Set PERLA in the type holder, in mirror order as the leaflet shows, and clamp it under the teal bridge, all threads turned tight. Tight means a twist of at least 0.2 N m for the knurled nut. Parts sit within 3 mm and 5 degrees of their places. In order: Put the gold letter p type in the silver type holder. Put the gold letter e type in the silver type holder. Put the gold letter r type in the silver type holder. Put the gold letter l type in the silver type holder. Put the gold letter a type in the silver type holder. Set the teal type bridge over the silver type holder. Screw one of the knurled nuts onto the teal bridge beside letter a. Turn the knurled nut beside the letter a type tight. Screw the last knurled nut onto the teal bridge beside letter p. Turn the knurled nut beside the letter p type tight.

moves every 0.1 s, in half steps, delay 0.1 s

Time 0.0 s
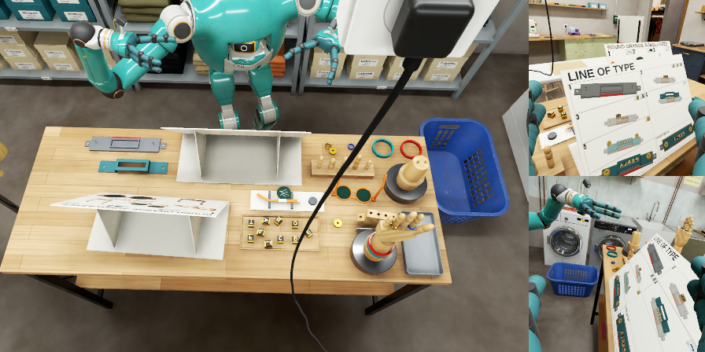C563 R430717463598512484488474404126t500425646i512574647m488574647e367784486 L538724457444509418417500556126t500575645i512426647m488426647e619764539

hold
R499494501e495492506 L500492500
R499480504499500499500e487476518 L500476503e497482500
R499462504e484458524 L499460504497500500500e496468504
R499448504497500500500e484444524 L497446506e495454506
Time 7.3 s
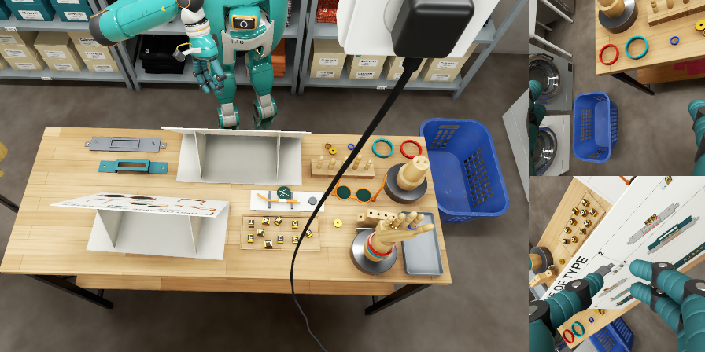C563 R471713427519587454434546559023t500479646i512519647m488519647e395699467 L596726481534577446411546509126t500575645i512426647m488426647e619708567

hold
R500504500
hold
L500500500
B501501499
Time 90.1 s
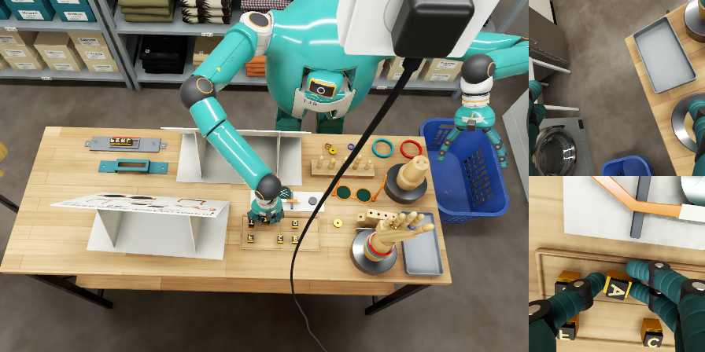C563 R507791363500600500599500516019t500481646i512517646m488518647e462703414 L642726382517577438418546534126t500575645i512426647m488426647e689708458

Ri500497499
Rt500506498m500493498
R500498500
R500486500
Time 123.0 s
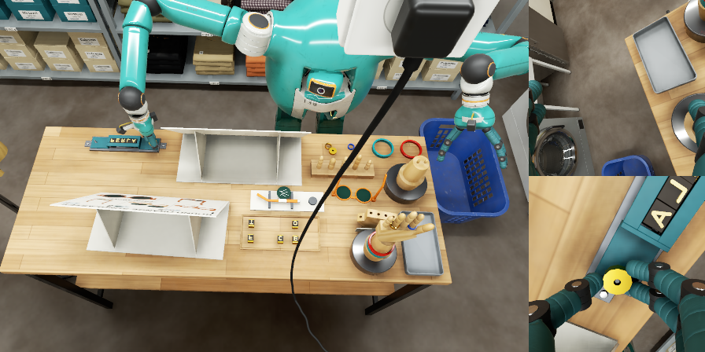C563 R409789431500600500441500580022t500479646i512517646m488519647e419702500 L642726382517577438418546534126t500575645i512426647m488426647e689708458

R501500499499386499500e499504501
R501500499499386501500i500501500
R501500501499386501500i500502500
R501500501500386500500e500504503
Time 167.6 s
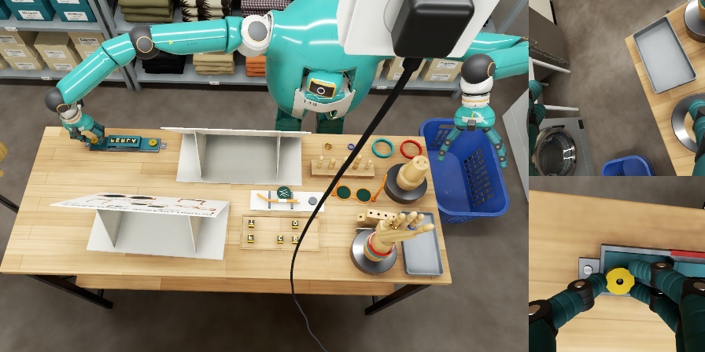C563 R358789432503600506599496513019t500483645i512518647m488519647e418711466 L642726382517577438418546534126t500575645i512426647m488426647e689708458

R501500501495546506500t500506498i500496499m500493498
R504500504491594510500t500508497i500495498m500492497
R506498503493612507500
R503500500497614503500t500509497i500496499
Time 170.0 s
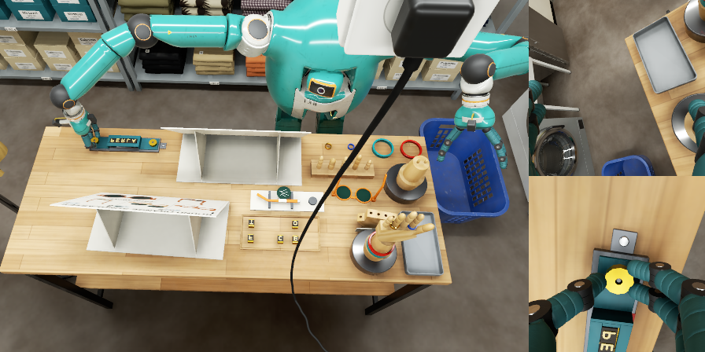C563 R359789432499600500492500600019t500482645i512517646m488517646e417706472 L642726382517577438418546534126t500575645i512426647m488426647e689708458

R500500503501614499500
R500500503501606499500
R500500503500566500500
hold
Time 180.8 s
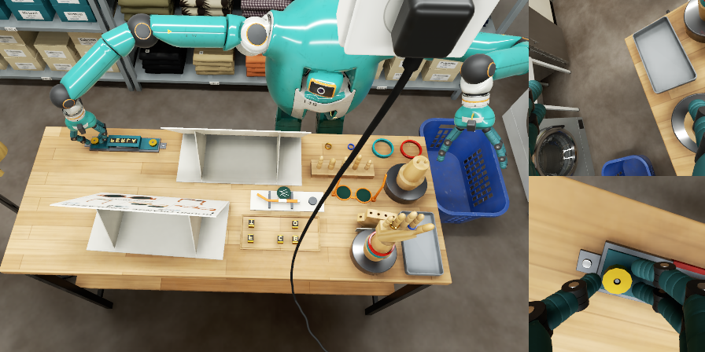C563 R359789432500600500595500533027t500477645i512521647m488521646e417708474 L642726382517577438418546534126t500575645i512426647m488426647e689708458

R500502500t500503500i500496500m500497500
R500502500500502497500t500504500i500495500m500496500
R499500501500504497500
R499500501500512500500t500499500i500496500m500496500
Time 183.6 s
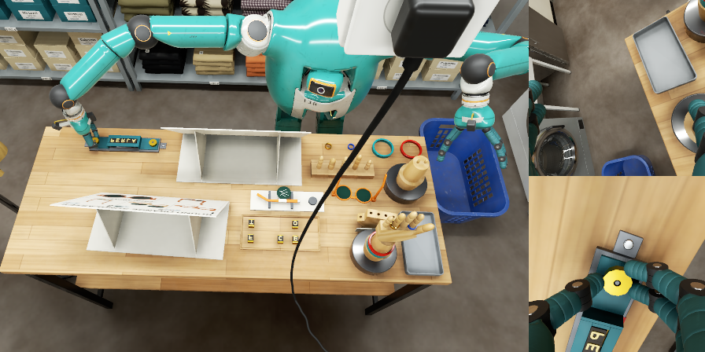C563 R359790432500600500474500596019t500480645i512514646m488517646e417707472 L642726382517577438418546534126t500575645i512426647m488426647e689708458

R502500504501612499500
R500500503501604499500
R501500501503566500500
R501500501501524501500
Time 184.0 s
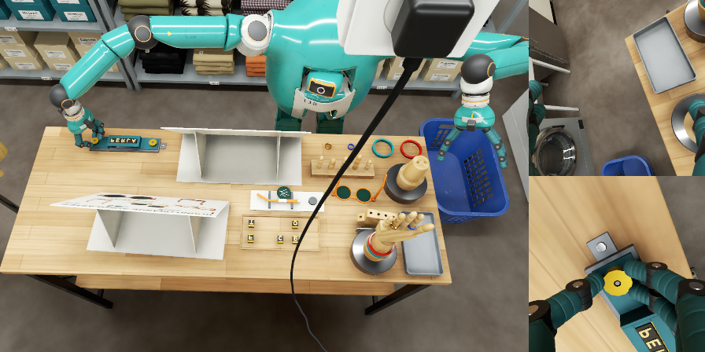C563 R359790432501600500550500587019t500480645i512514646m488518646e417707472 L642726382517577438418546534126t500575645i512426647m488426647e689708458

Rt500507497i500498499m500496498
Rt500508497i500497499m500495498
Rt500506498i500498499m500496499
R501500501500498500500t500502500i500499500m500499500
R501500501500488500500t500499500i500501500m500501500
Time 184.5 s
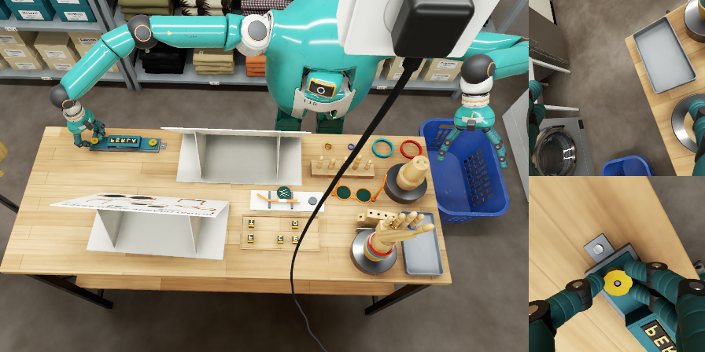C563 R359790432500600500553500585019t500480645i512514646m488518646e417707472 L642726382517577438418546534126t500575645i512426647m488426647e689708458

R501500501500450500500t500498500i500502500m500502500
R501500501499410499500t500498500i500503500m500503500
R500500500499390499500m500502500
R500498500500388500500
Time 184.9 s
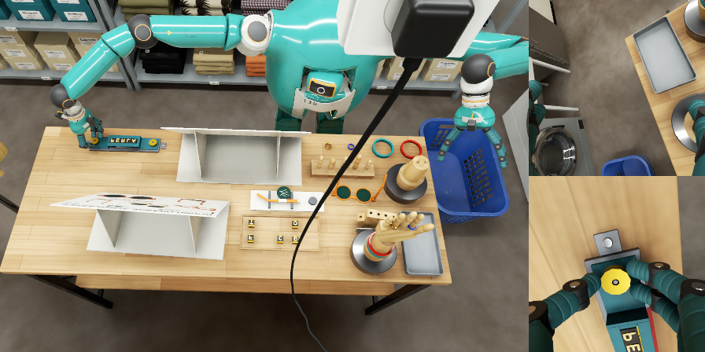C563 R359790432501600500509500600024t500477646i512517646m488520646e417707473 L642726382517577438418546534126t500575645i512426647m488426647e689708458

R501500501500386500500e503496494
R500500500500386500500
R499498499499388501500
R500500503499388501500i500503500
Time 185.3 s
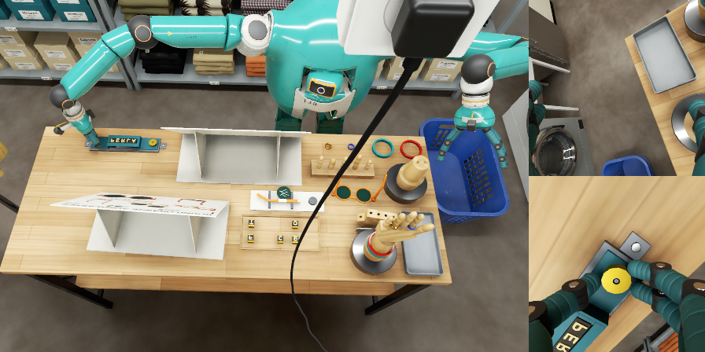C563 R359790432500600500430500572025t500477646i512518646m488520646e417707472 L642726382517577438418546534126t500575645i512426647m488426647e689708458

R500500503499388499500i500504500m500501500
R500500500500386500500i500503500
R500500497500386500500
R500500500500388500500
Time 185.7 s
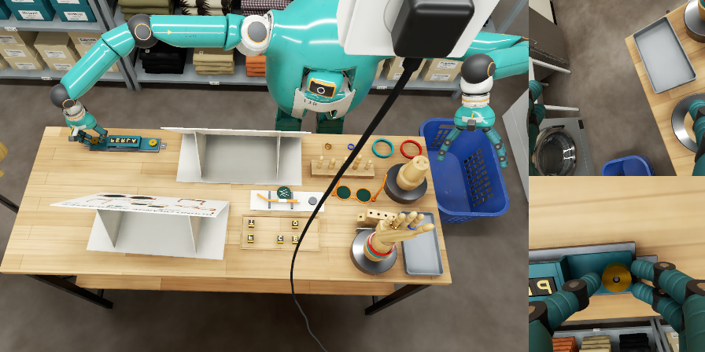C563 R359790432500600500400500494027t500477646i512521646m488521646e417707473 L642726382517577438418546534126t500575645i512426647m488426647e689708458

R500500500499388499500
R499500501499386499500
R500500500500386500500
R500500500499386501500
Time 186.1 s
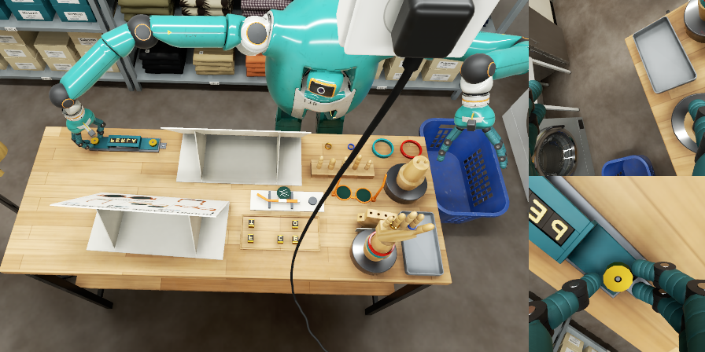C563 R359790432501600500440500420027t500477646i512521646m488521646e417708473 L642726382517577438418546534126t500575645i512426647m488426647e689708458

R500500500499388501500
R500500500500386500500
R500500500500386500500e500498492
R500502500500388500500
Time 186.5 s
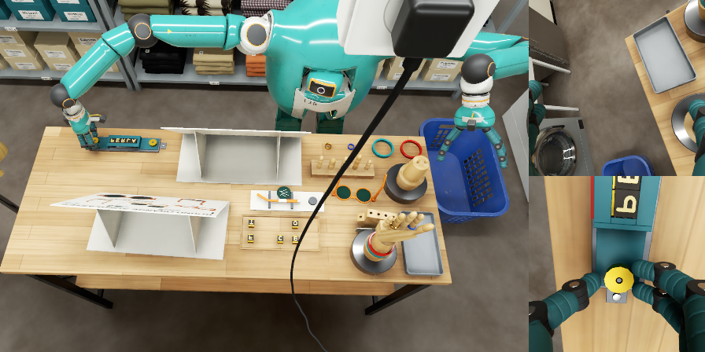C563 R359790433500600500521500402027t500477646i512521646m488521646e417708474 L642726382517577438418546534126t500575645i512426647m488426647e689708458

R500500497500386500500
R499500501500388500500
R500500500500388500500
R500500500500388500500
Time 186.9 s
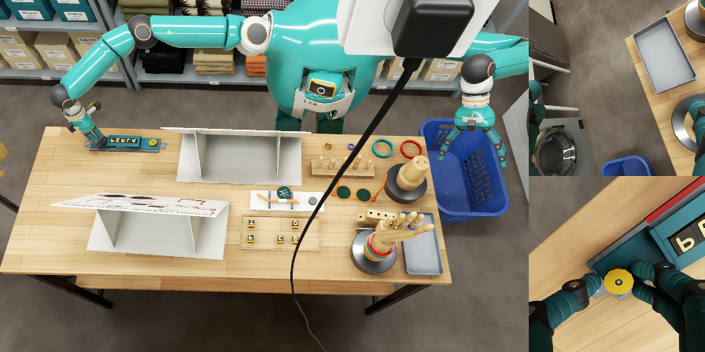C563 R359790432500600500588500452027t500477646i512521646m488521646e417708473 L642726382517577438418546534126t500575645i512426647m488426647e689708458

R500500500499386499500
R500500500499394499500
R500500500500434500500
hold
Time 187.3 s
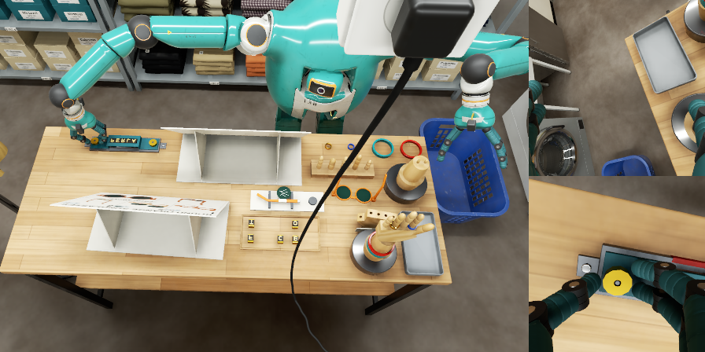C563 R359790432501600500596499528027t500477646i512521646m488521646e417708474 L642726382517577438418546534126t500575645i512426647m488426647e689708458

hold
hold
R500500497499502501500t500506500i500496500m500496500
hold
R500498500499504501500t500505500i500496500m500496500
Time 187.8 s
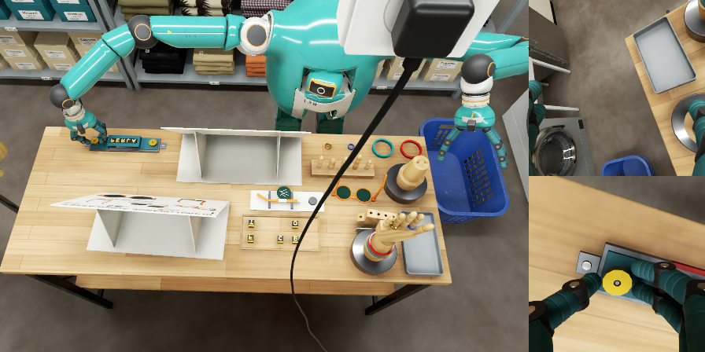C563 R359790432500600500595500532026t500478646i512520646m488521646e417708474 L642726382517577438418546534126t500575645i512426647m488426647e689708458

R500500500500512500500t500500499i500496500m500496500
R501500499500550500500t500504499i500499500m500499500
R500500500500590500500t500508498i500497499m500497499
R499500501500608500500t500511496i500495498m500495498
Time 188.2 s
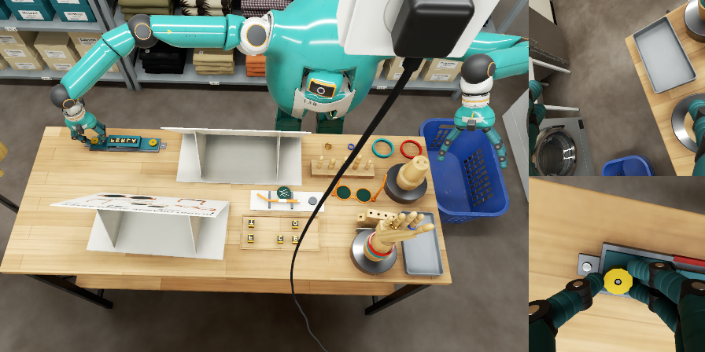C563 R359790432500600500599500514021t500480646i512517647m488518647e417708474 L642726382517577438418546534126t500575645i512426647m488426647e689708458

R501500501501612499500m500494498
R503500500499612499500t500510497i500493498m500493498
R503500500500612500500
R501498499500614500500e504492496
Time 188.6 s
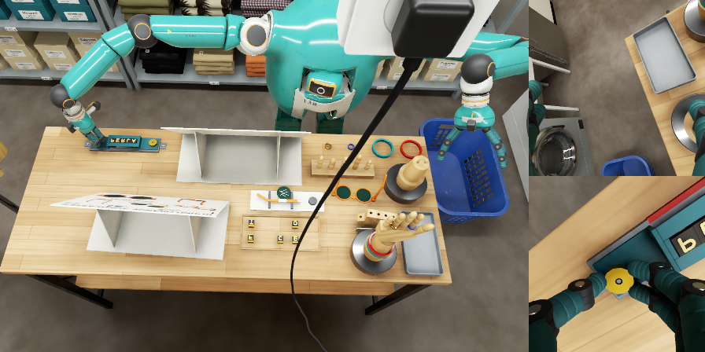C563 R359790432500600500577500436018t500482645i512517647m488518646e417708474 L642726382517577438418546534126t500575645i512426647m488426647e689708458

R500500500500614500500
R501500499499614499500
R500500500499614499500
R499500499500612500500
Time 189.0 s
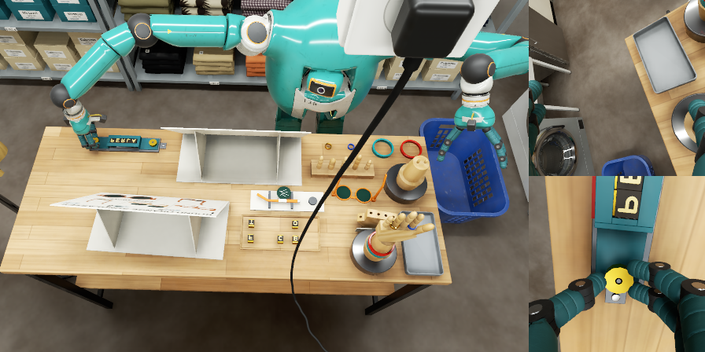C563 R359790432500600500502500400018t500482646i512517647m488517646e417707474 L642726382517577438418546534126t500575645i512426647m488426647e689708458

R499500499500612500500
R499500499500614500500
R499500499500612500500
R499500499500612500500
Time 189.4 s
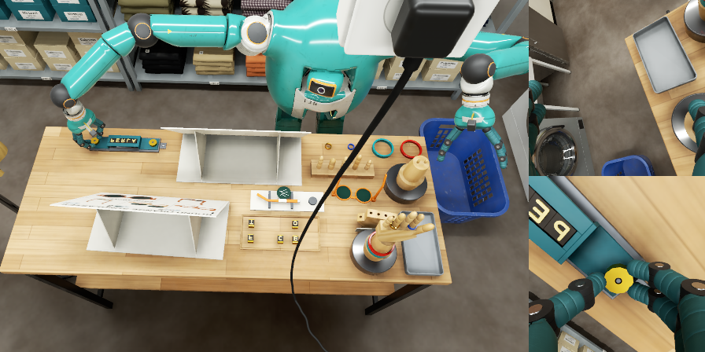C563 R359790432500600500426500433018t500482646i512517647m488517646e417707474 L642726382517577438418546534126t500575645i512426647m488426647e689708458

R497500500500614500500
R497500500500614500500
R497500500500612500500
R497500500500612500500e504494496
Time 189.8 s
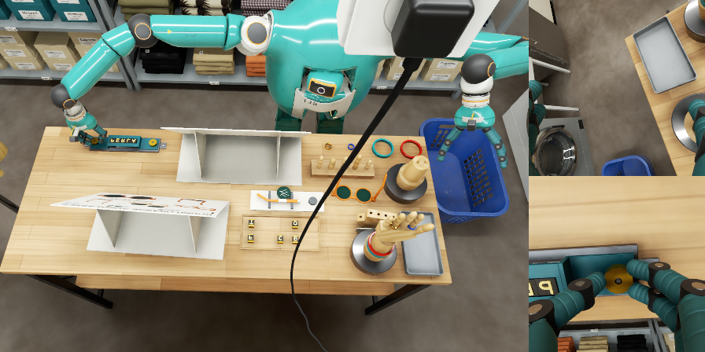C563 R359790432500600500401500513018t500482646i512517647m488517646e417707474 L642726382517577438418546534126t500575645i512426647m488426647e689708458

R497500500500612500500
R497500500500614500500
R497500503500614500500
R497500503500612500500
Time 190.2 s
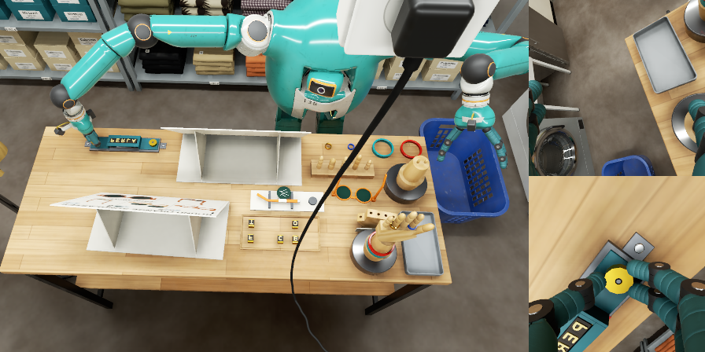C563 R359790432500600499444501583018t500482646i512517647m488517646e417707473 L642726382517577438418546534126t500575645i512426647m488426647e689708458

R497500503501608499500
R497500503501582499500
R500500503501554501500
R500500503501540501500
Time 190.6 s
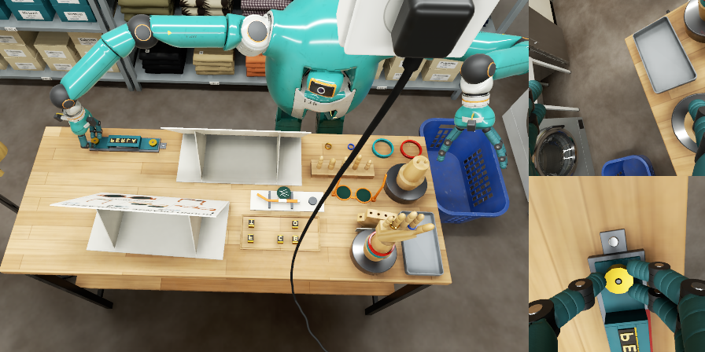C563 R359790432500600499517501599018t500482646i512517647m488517646e417707473 L642726382517577438418546534126t500575645i512426647m488426647e689708458

R500500503501538499500
R500500503501536499500
R500500503500534500500
R500500503500522500500
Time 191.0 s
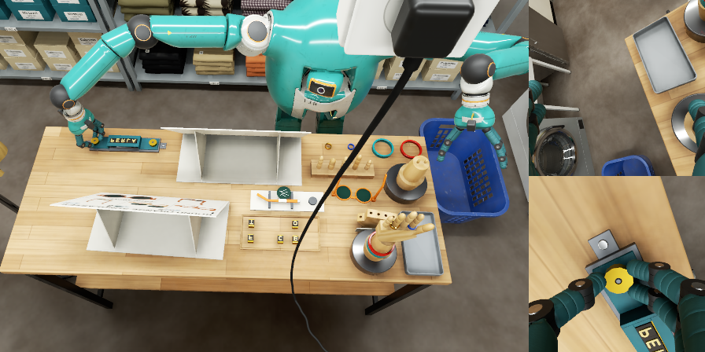C563 R359790432500600500545500589018t500482646i512517647m488517646e417707473 L642726382517577438418546534126t500575645i512426647m488426647e689708458

hold
hold
R500498503500498500500t500508497i500495498m500495498
R500498503500488500500t500503499i500498499m500498499
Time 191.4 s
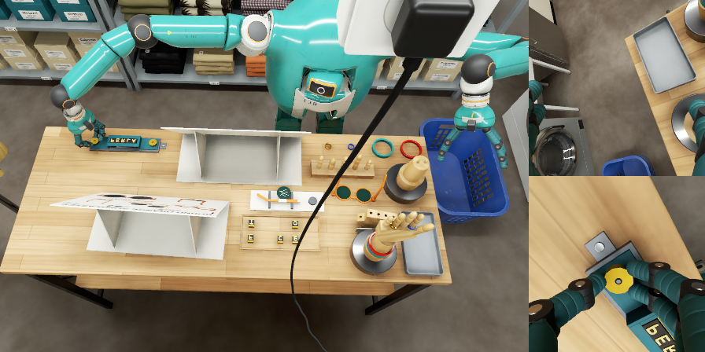C563 R359790432500600499554501584018t500482646i512517647m488517646e417707473 L642726382517577438418546534126t500575645i512426647m488426647e689708458

R500498503500450500500t500499500i500501500m500501500
R500498503500408500500t500498500i500502500m500502500
R501500501500390500500t500497500i500504500m500504500
R503500500500388500500t500497499i500504500m500504500
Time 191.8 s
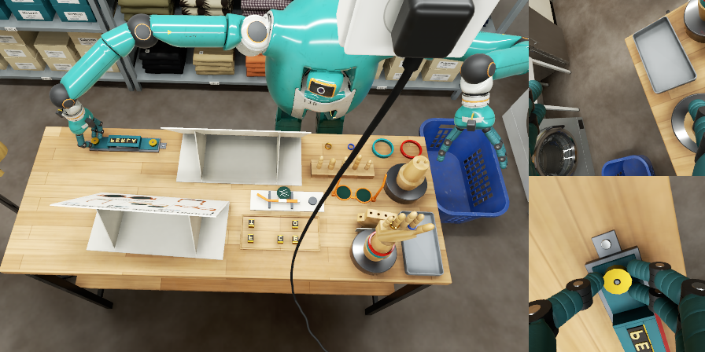C563 R359790432500600499519501598022t500479647i512518647m488518646e417707473 L642726382517577438418546534126t500575645i512426647m488426647e689708458

R503500500500386500500m500502500e503496500
R500500500499386501500
R501500499499388501500
R499500501501386501500
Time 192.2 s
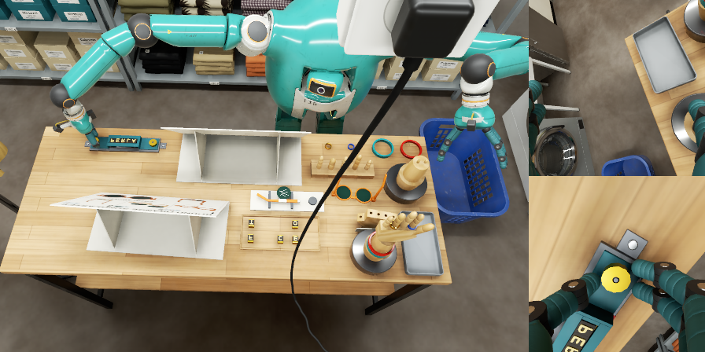C563 R359790432500600499438500579028t500476646i512521647m488521646e417707473 L642726382517577438418546534126t500575645i512426647m488426647e689708458

R500500500500386500500t500501500
R500500500500388500500
R499500501500386500500
R499500501500386500500
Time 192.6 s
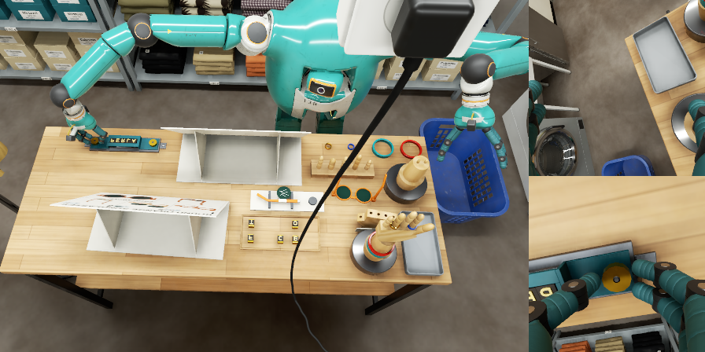C563 R359790432500600500400500505028t500477646i512521647m488521646e417707474 L642726382517577438418546534126t500575645i512426647m488426647e689708458

R500500500500388500500
R500500500500388500500e503496494
R499500499500386500500
R498500496499386501500
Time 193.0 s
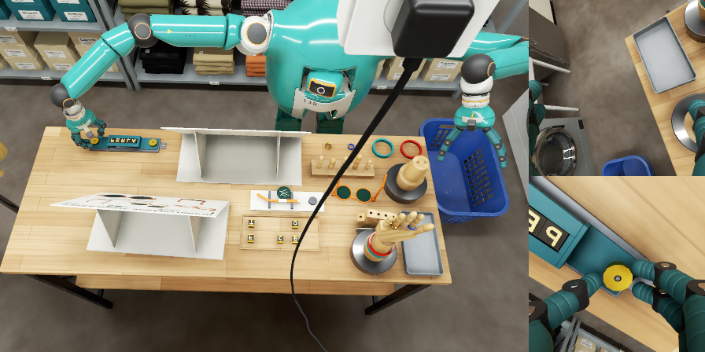C563 R359790433500600500431500427028t500477646i512521647m488521646e417707474 L642726382517577438418546534126t500575645i512426647m488426647e689708458

R499502501500388500500
R497500500500388500500
R499500499500386500500
R501500499500386500500
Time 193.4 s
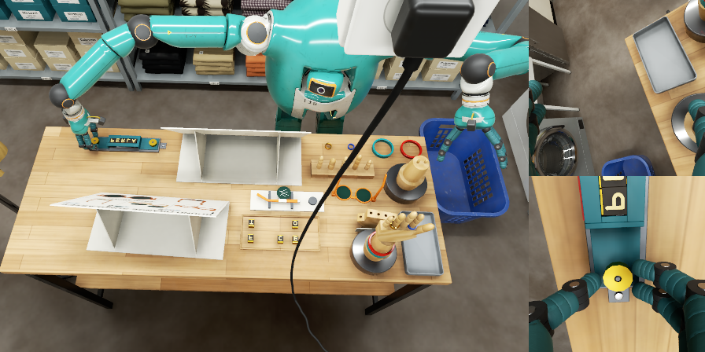C563 R358790432500600500511500401028t500477646i512521647m488521646e417708473 L642726382517577438418546534126t500575645i512426647m488426647e689708458

R501500499499388501500
R500498497499386501500
R501498499501386501500
R501500499501386501500
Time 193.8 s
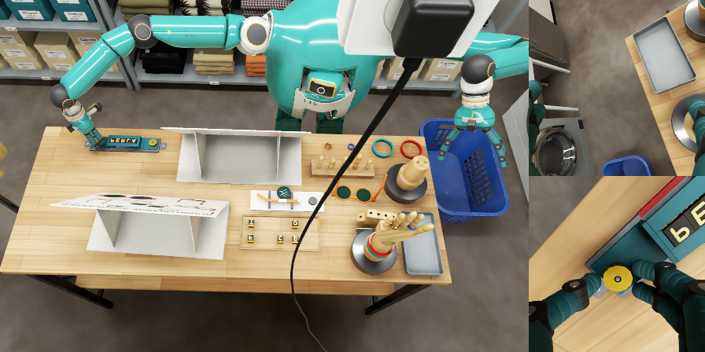C563 R359790432500600499582500443028t500477646i512521647m488521646e417708474 L642726382517577438418546534126t500575645i512426647m488426647e689708458

R501500499500388500500
R500500500500396500500
R501500499500434500500
hold
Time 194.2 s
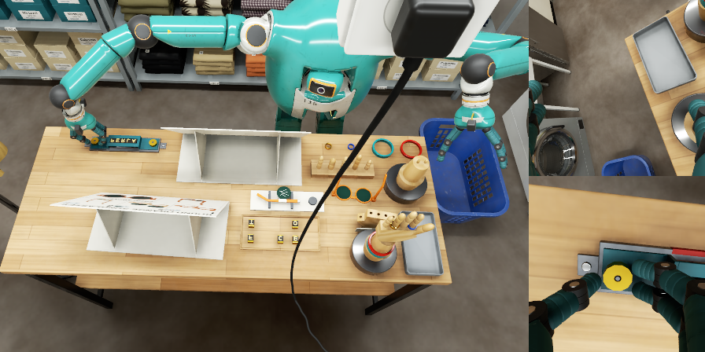C563 R359790432500600500597500523028t500477646i512521647m488521646e417709474 L642726382517577438418546534126t500575645i512426647m488426647e689708458

R500500500
hold
Rt500505500i500496500m500496500
Rt500509500i500492500m500493500
R500502503500502500500t500508497i500493498m500494498
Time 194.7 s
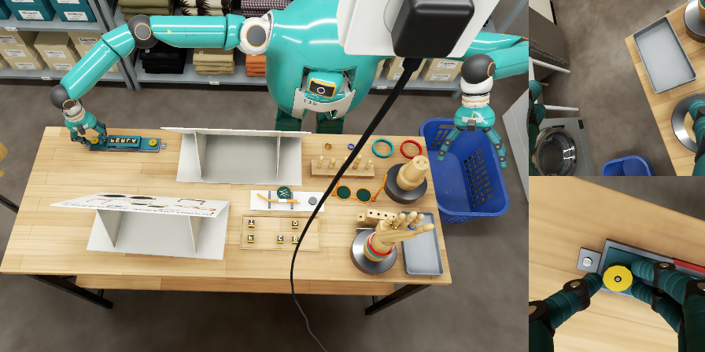C563 R359790432500600500595500533024t500479646i512520647m488520647e417709474 L642726382517577438418546534126t500575645i512426647m488426647e689708458

Rt500518492i500486495m500487495
R501502501500504500500t500528484i500478490m500480491
Rt500530483i500477489m500480491
R501500501500510500500t500530483i500476489m500480491
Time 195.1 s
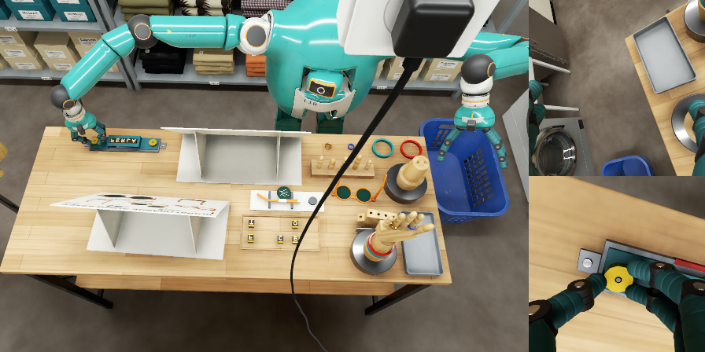C563 R359790432500600500595500531016t500483644i512517646m488514645e416709474 L642726382517577438418546534126t500575645i512426647m488426647e689708458

R500500503500548500500t500529484
R500500503500588500500i500475489
R500500503501606499500
R500504503501610499500
